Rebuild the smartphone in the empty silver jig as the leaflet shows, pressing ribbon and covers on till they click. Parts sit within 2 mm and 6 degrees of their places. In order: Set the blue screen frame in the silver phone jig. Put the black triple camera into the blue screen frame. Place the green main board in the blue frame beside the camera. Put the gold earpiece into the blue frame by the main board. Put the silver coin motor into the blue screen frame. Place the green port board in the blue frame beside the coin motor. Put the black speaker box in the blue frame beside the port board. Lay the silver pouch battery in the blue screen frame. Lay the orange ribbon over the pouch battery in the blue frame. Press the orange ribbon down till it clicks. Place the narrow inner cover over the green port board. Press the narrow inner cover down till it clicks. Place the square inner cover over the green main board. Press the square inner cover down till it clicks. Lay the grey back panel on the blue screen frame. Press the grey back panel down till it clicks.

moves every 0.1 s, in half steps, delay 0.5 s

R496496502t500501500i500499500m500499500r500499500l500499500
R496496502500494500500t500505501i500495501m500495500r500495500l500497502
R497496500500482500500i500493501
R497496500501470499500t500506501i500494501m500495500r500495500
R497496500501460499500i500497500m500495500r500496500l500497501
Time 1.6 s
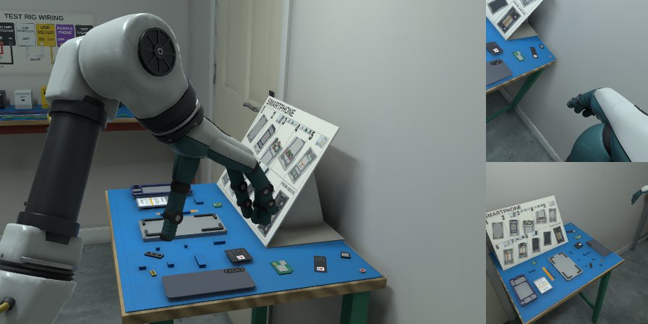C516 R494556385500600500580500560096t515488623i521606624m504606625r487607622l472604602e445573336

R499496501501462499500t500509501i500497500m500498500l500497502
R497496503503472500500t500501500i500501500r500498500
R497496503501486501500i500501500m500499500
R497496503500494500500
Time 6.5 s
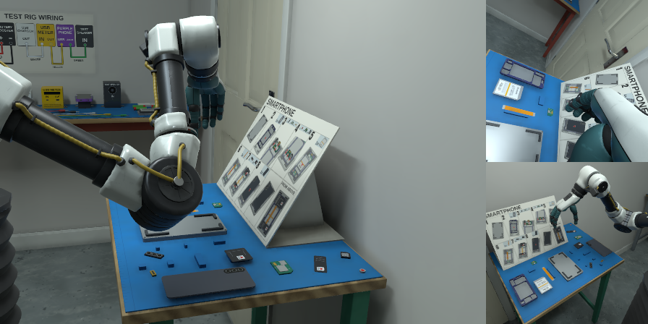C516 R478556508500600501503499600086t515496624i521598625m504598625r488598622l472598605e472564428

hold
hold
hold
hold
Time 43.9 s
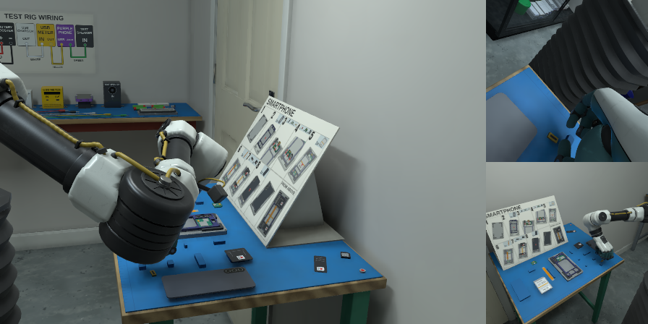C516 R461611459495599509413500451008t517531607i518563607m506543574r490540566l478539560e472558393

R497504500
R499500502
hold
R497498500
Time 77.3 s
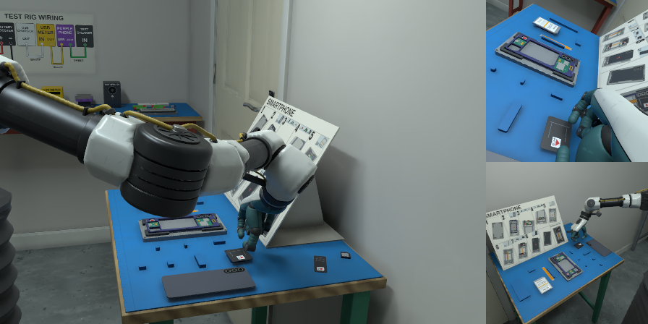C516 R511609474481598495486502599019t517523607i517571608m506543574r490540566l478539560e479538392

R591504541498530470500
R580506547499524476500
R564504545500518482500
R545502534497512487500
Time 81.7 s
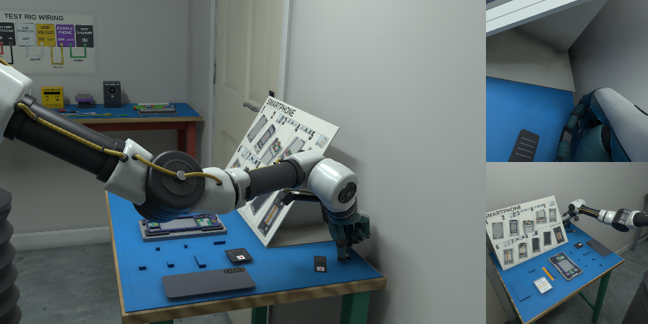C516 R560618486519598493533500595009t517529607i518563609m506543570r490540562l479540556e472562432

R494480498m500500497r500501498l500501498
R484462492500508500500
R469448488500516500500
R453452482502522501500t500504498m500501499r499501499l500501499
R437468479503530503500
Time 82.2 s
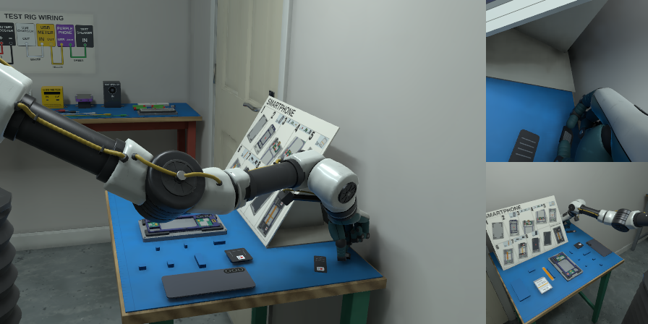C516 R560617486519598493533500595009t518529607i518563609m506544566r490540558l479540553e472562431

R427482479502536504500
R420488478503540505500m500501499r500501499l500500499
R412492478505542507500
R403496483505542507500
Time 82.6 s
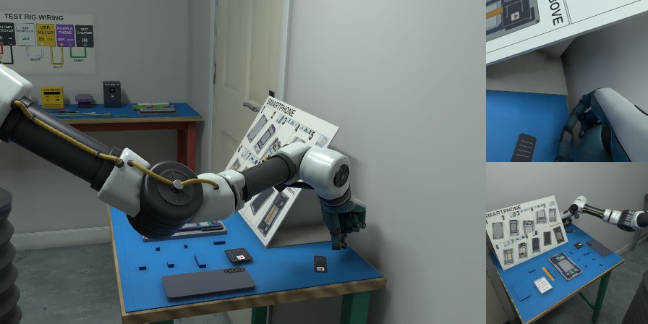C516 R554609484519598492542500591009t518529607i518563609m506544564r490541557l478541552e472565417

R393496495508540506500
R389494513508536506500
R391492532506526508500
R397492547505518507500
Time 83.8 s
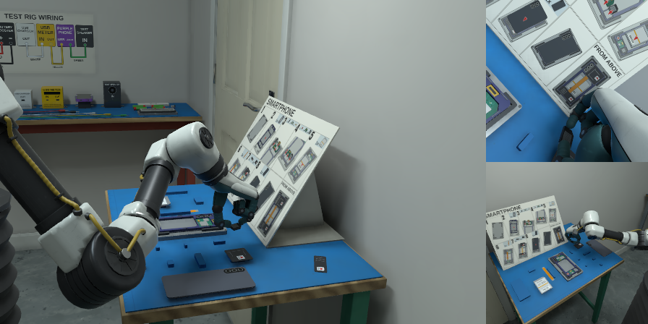C516 R499605491504600495585500552010t518529607i518563608m506545562r490543556l478542551e450588411

hold
hold
R500498503
hold
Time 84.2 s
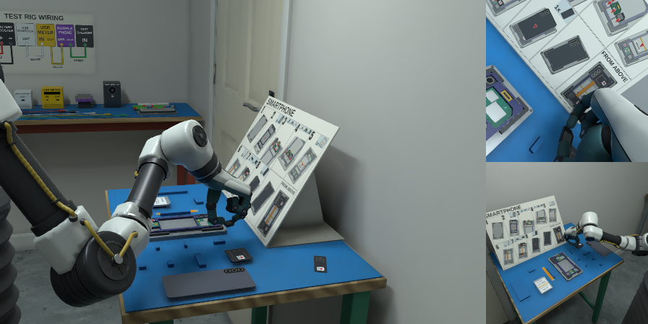C516 R497605493504600495585500553010t518529607i518563608m506545562r490543556l478542551e448590414

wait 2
B500503500
B499513500
B497528499
B496539499
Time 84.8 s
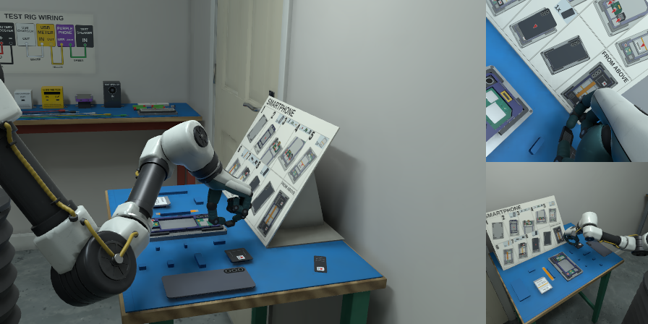C516 R498605493504600495585500553010t518529607i518563608m506545562r490543556l478542551e448590414

B495543499
B496538499
B497526499
hold
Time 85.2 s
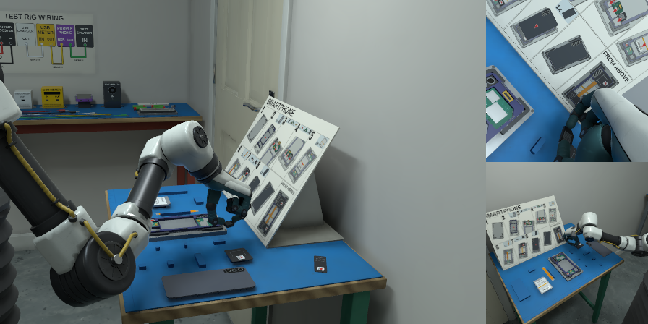C516 R495606494503600495585500553010t518529607i518563608m506545563r490543556l478542551e442590416

hold
hold
hold
hold
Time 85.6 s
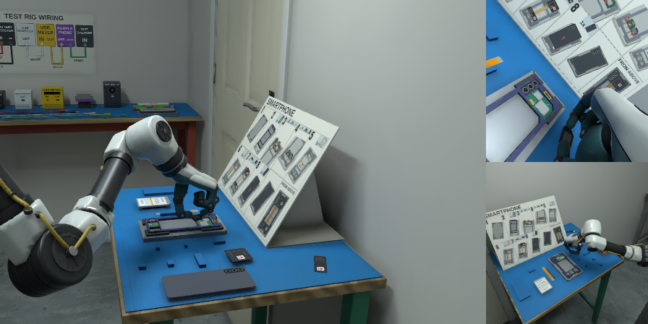C516 R476604499505600495585499553010t518529607i518563608m506545562r490543556l478542551e427590420

hold
hold
hold
R501500498
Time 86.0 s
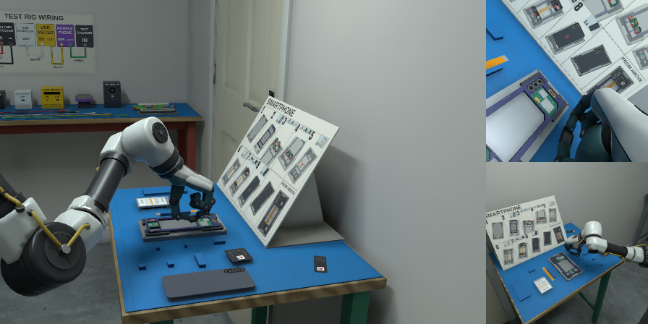C516 R478606498503600495585500552010t518529607i518563608m506545563r490543556l478542551e427589419

hold
R492496501500502500500
R472496503502506501500
R448500507503512500500
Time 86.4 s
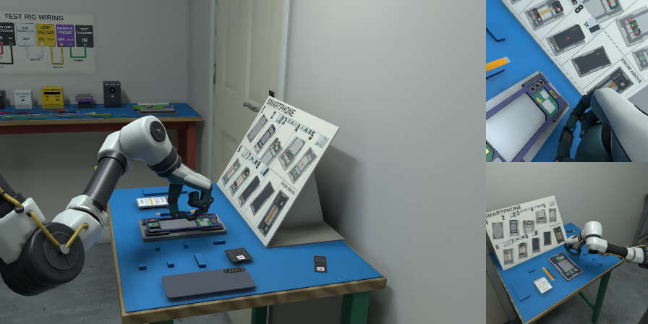C516 R476605499504600495585499552010t518529607i518563608m506545563r490543556l478542551e427590420

R419506511504524501500
R407510513506530502500
R423516510503524503500
R455516505502514501500
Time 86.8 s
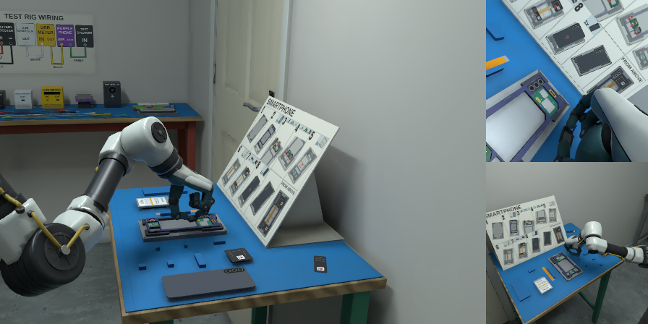C516 R476605498503600495586500551010t518529607i518563608m506545562r490543556l478542551e424591421

R482514501
R496508499
hold
R497498500
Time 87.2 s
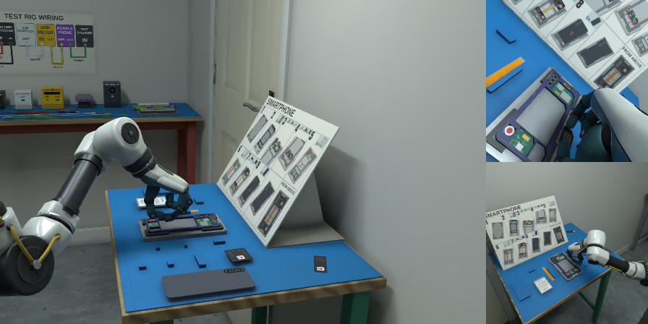C516 R459607501502600498593499536010t518529607i518563608m506545562r490543556l478542551e401601433

hold
hold
R499500502502504501500
R501502506502506501500
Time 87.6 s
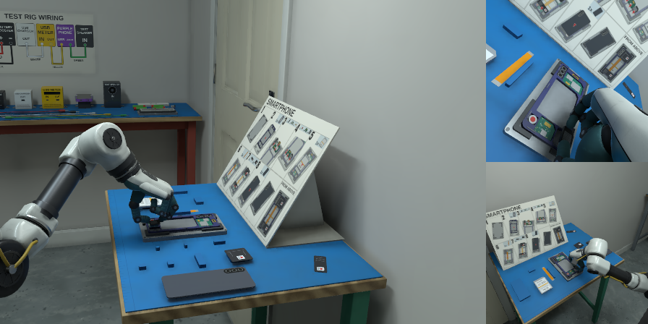C516 R456610501501600499595499532010t518529607i518563608m506545562r490543556l478542551e398601433

R501504506503506500500
R500506503503504500500
R498508499
R498508499
R496504499
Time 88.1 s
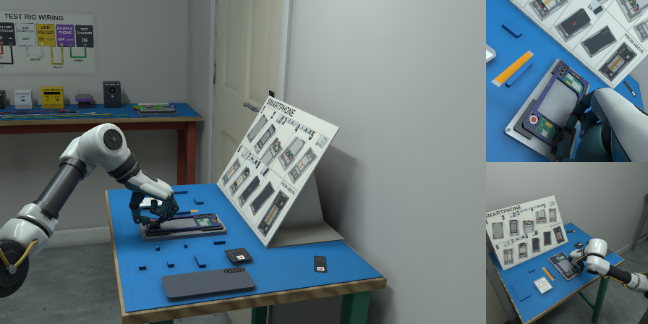C516 R456611502500600499595500530010t518529607i518563608m506545562r490543556l478542551e397601434

R494500498
R495500496
R500502497
R501500496498502499500
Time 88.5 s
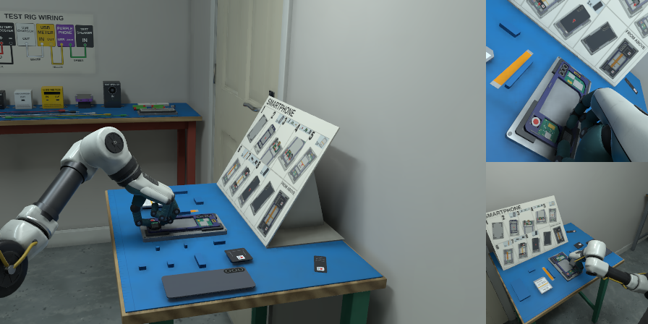C516 R456613502500600500596500528010t518529607i518563608m506545562r490543556l478542551e397602433

R501500496496502499500
R498500499
hold
R497500500498498499500
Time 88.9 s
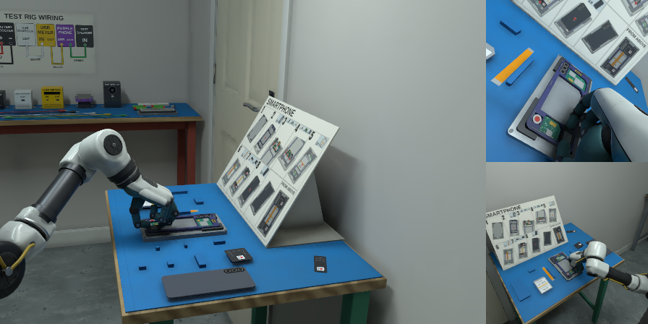C516 R456614502500600501596500528010t518529607i518563608m506545562r490543556l478542551e397602432

hold
hold
Rt499503498i501494497
Rt499501499i500498499
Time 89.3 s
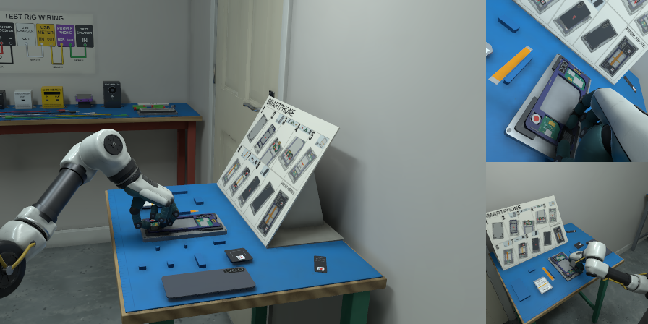C516 R456614501501600499596500527010t518529607i518563608m506545562r490543556l478542551e396602433

Rt500499500i500501500
Rt500496501i500503500
Rt500494501i500505500
Rt499492502i499508500m500499505r500500503l501498504
Rt499493501i499505500m500498507r500499504l500499503
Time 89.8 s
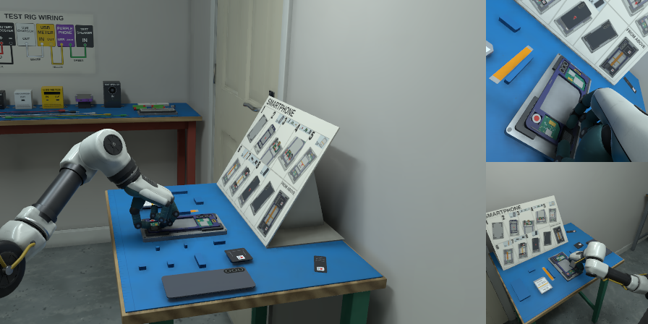C516 R456614501501600498596500528010t518529607i518563608m506545562r490543556l478542551e396602433

Rt499496500i499502500m500498507r500498507l501498506
Rt500501499m500500506r500499504l500500503
R500494500t500503499m500500505r500501503l500500503
R498492499r500500502l500500502
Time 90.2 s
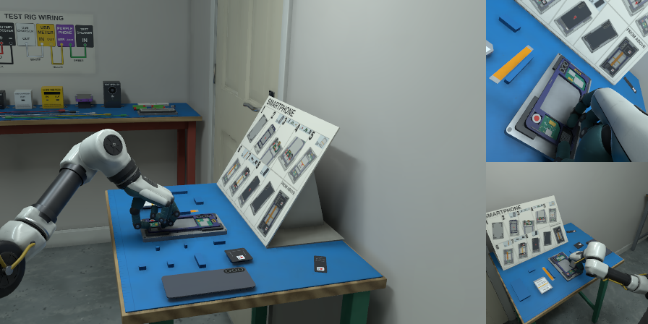C516 R456614501501600498596500528015t518526606i518567608m506545563r490543556l478542551e396602433

R496490499r500499503l501499503
R494488501l501500501
R493486499l501500501
R491486498
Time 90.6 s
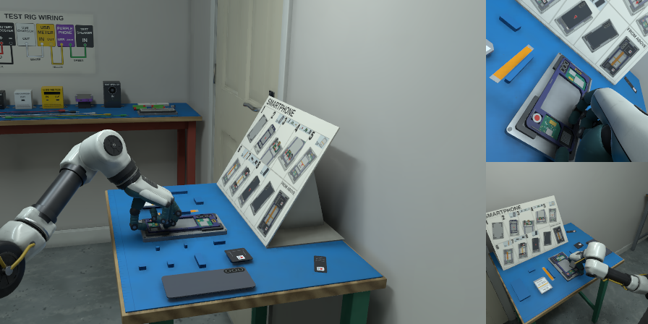C516 R456614501501600498596500528020t517522607i517571608m506543572r490541563l478540557e396602433

R493488499
R496490499
hold
hold
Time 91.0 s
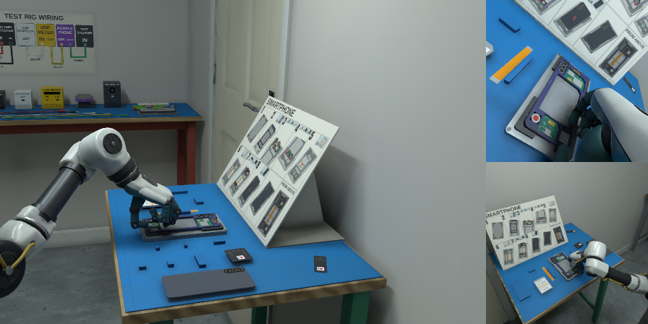C516 R456613501501600498596500528018t517524606i517571608m506543574r490540566l479539559e396602434

hold
Rt500499502i500501502m500500501
Rt501494509i500508510m499501512
Rt502482516i501521516m499513533
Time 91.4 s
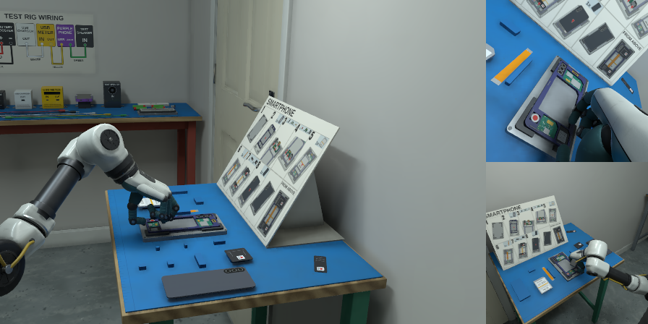C516 R455611501501600498596499528018t517524606i517571608m506543574r490540566l479539560e395602435

Rt499471515i505529513m499544547
Rt500472507m501557536
Rt497483500i504509500m501541515
Rt498493498i503504499m501527502
Rm501523499
Rm501520498
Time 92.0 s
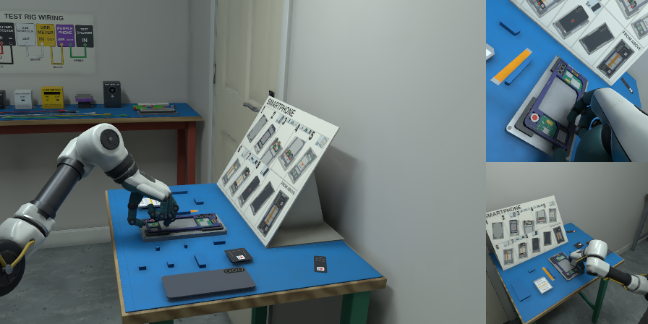C516 R455611501501600498596500528042t518511620i517588623m505549600r490540566l479539560e395602434

Rm501514499
R497504500
hold
Rm500507498
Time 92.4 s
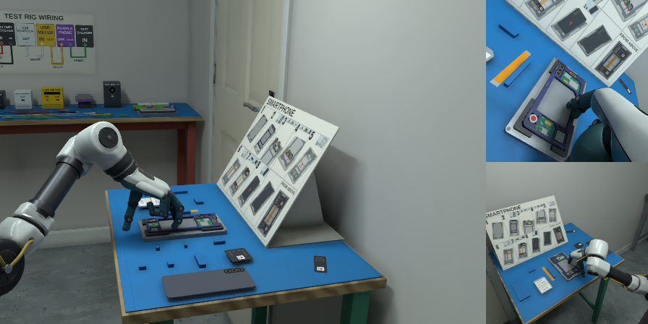C516 R455610501502600498596498528096t516489623i523604625m506599625r490540566l479539560e395602435

hold
Rm500506499
Rt500506502i500497501m500499500
R499492507497494503500t500517502i500488501m500487501
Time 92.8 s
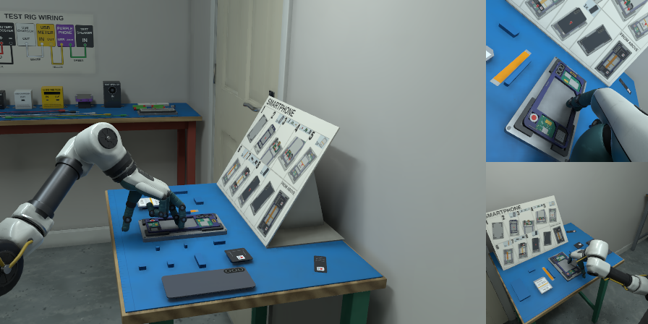C516 R454610501502600498596498528096t515488623i523605624m507609625r490540566l479539560e395602435

R499480517497482503500t500516501m500486500
R495470537500464503500i500490499m500488500
R493470556502448501500i500497500m500490500
R494476567503436500500i500496500m500495500
R494484567502432501500i500499500m500499500
R494492565502430501500i500498500m500498500
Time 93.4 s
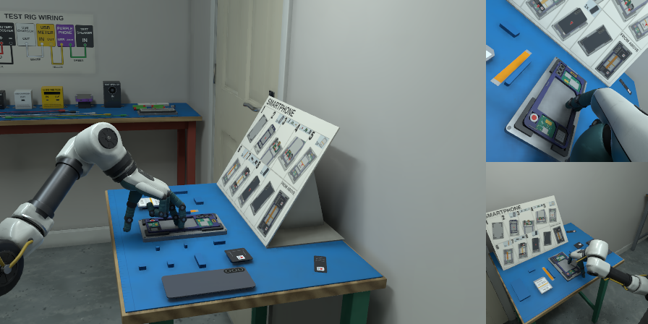C516 R455609502502600498595499531085t515499625i523596626m506601625r490540566l479539560e396601436

R494496565503428500500
R494496565503426500500
R494496565502426501500
R496498566502430501500
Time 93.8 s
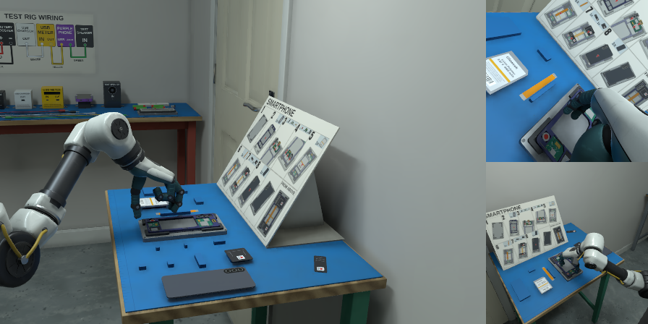C516 R454604514502600499575500566070t515505624i523590626m506590625r490540566l479539560e404599441

R495498570503430503500
R494498567503440503500
R494498562502450501500
R494498546502466501500
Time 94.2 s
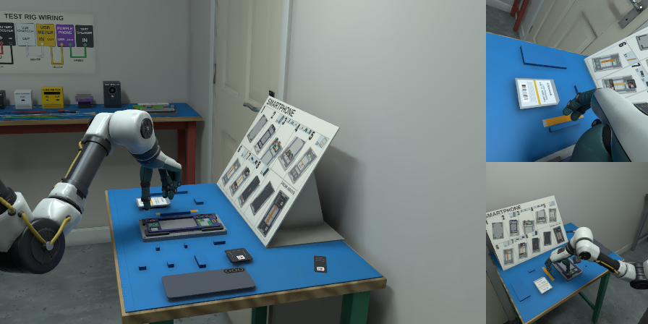C516 R453604528502600500529500596069t515505624i523589626m506589625r490540566l479539560e414593446

R496496527502482501500
R497496510
R497496503501498498500
hold
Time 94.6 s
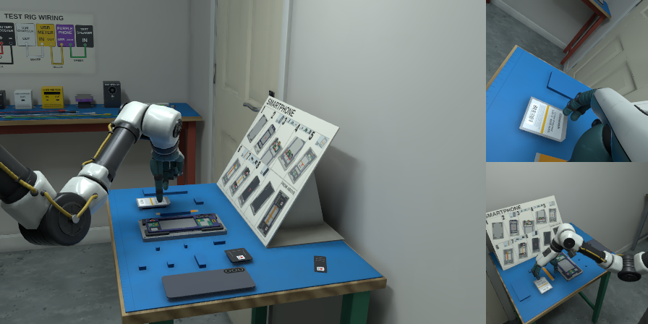C516 R453604543500600501482499598068t515505624i523589626m506588625r490540566l479539560e419585460

hold
R493508497
R489520494
R491530495
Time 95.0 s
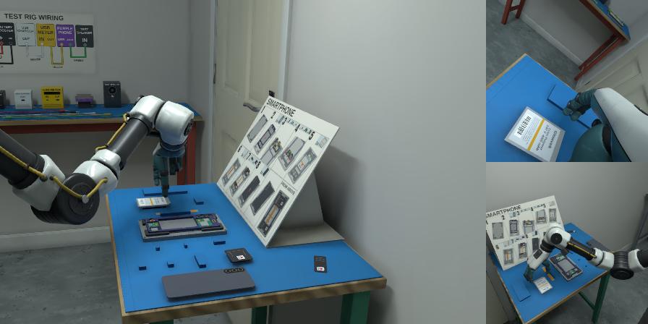C516 R452604549499600501470499595068t515505624i523589626m506588625r490540566l479539560e420582464

R494530498
R497524497
R498514499
R498504499
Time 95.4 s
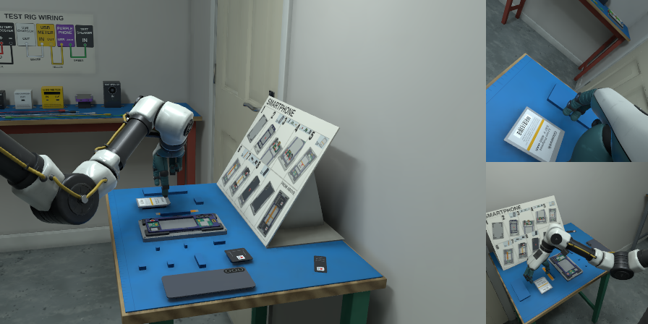C516 R452606548500600501469499595068t515505624i523589626m506588625r490540566l479539560e419583463

R497500500
hold
hold
R497496497
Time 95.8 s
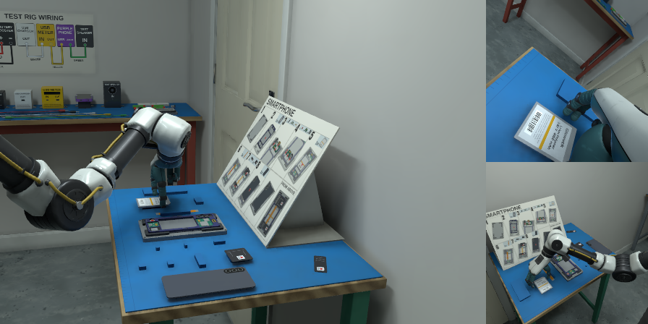C516 R451613548500600501469499595068t515505624i523589626m506588625r490540566l479539560e417584462

hold
Rt500506500i500496500m500495500
hold
Rt500505500i500496500m500495500
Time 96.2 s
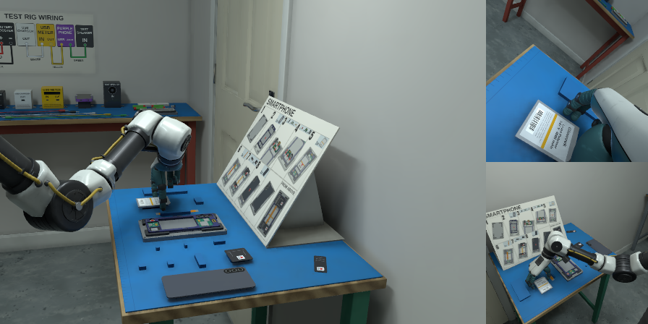C516 R451613548500600501470499595068t515505624i523589626m506588625r490540566l479539560e417585462

Rt500505500i501496500m500495500
Ri501496500m500495500
R498496499t500499500i500495500m500501500
Rt500503500i500499500m500499500
Rt500509500i499498500m500496499r500500499l500500499
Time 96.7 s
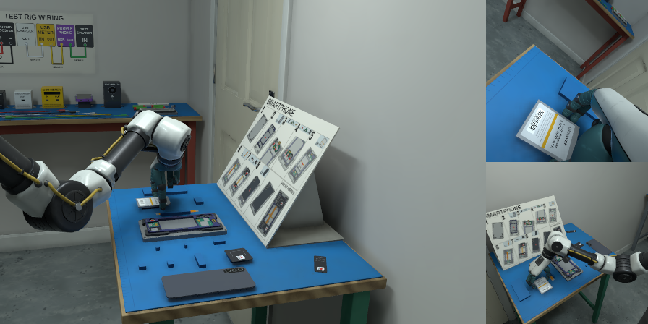C516 R451613548500600501470499595058t515510624i523584626m506583625r490540566l479539560e417585462

Rt501516499i499495500m500493499r500500497l500500497
Rt501516498i499494499m500493498
Ri500492499m500492498r500500497l501500497
Rr500500497
Rl501501498
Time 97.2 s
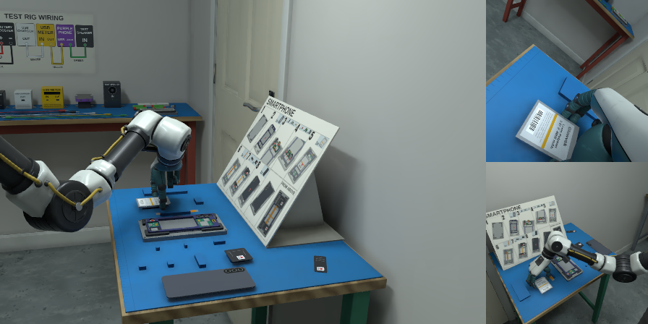C516 R451613548500600501470499595057t515510624i524582626m506582625r490540566l479539559e417585462

Rr500500497l500500498
hold
Rm499492499r500501497l500500498
hold
hold
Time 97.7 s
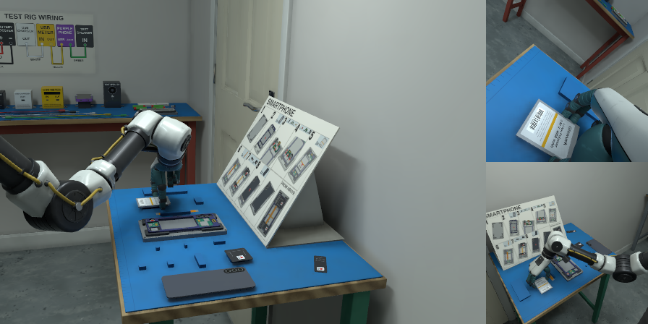C516 R451613548500600501470499595055t515512624i524582625m507582625r490540561l479540555e417585462

Rm500492499r500501498l500501499
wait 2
R497490497r499502499l500501499
R498482496
R503464490
R512450476501500496500
R526456446502498491500
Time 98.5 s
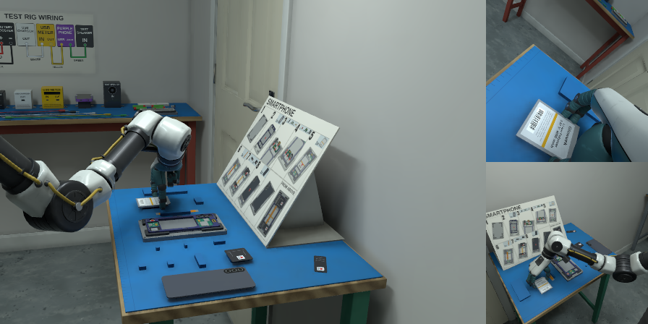C516 R451613548500600501470499595055t515512624i524582625m506582625r490542556l478541552e417585462

R541470417504498488500
R551484402506500487500
R552492401504500485500
R547498407503498487500
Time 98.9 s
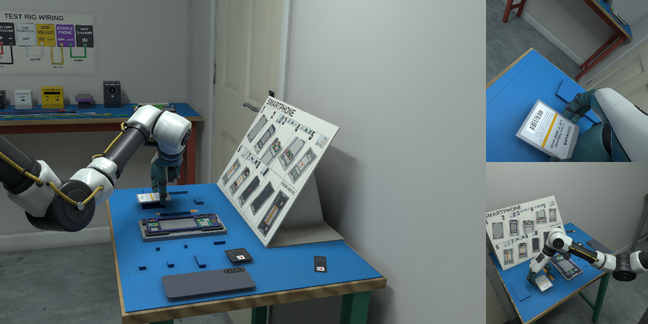C516 R452607546501600502470499595055t515512624i524582625m506582625r490543556l478542551e419584460

R543500419503498490500
R528504443502498494500
R514504467500500497500
R505506484
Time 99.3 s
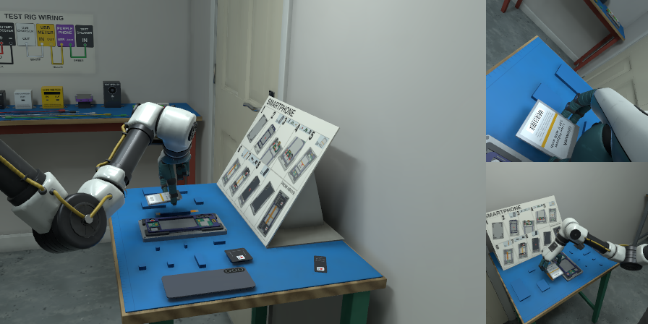C516 R463603526512599505469499595055t515512624i524582625m506582625r490543556l478542551e432585437

R501504496500500500500
R500502500
hold
R498496499
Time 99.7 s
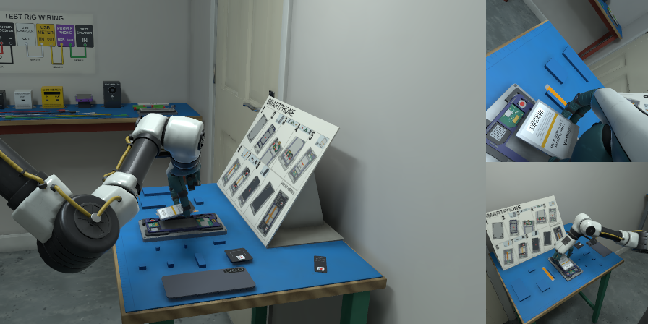C516 R470604513517598507468499595055t515512624i524582625m506582625r490543556l478542551e441577417

hold
hold
R500498500504502501500
R503500503507502503500
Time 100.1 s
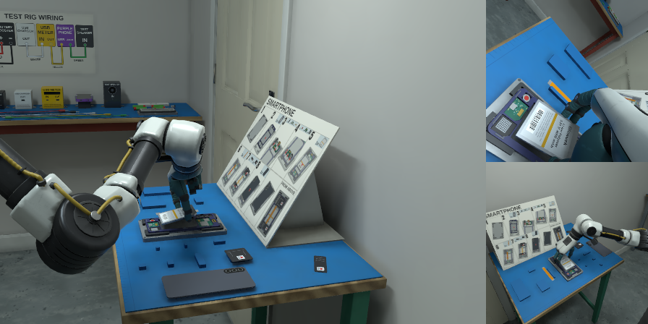C516 R471606512517598507468499595055t515512624i524582625m506582625r490543556l478542551e442577416

R503502503507502503500
R502506501505502504500
R500508500503500503500
R497508500
R495504496
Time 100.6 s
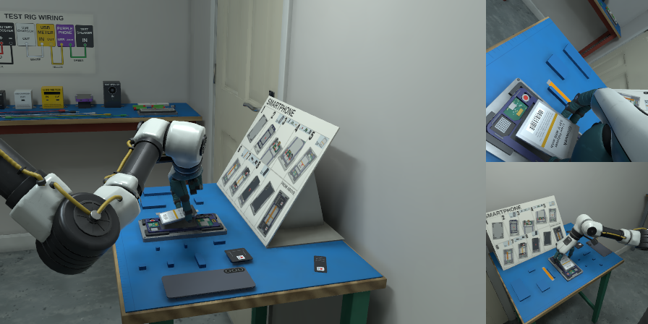C516 R472606513516598509469496595055t515512624i524582625m506582625r490543556l478542551e442576415

R493500492
R493496492
R493496492
R495498496494502498500
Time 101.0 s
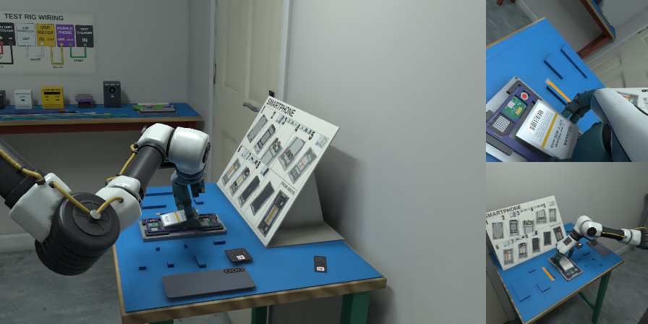C516 R472608513514598512469493595055t515512624i524582625m506582625r490543556l478542551e442576414

R497502500490502497500t499515499
R496502502490500497500
R496500502
R497502500497500497500
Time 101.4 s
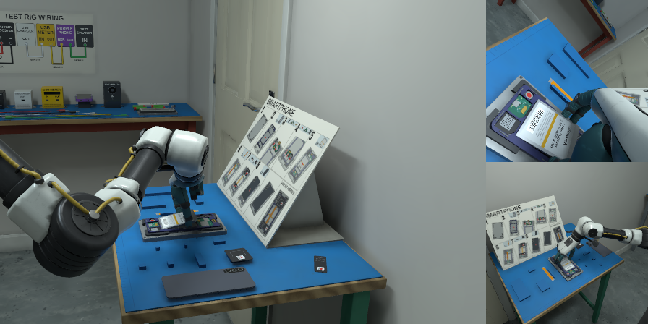C516 R471609512514598512469493595054t516512624i524582625m506582625r490543556l478542551e442575412

R497502500
hold
hold
R497496500500500500500
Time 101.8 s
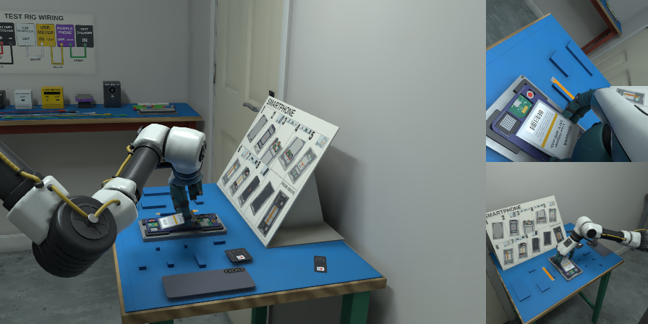C516 R471609512516598506470499595054t515512625i524581625m506581625r490543556l478542551e441578416

hold
hold
hold
R498496499
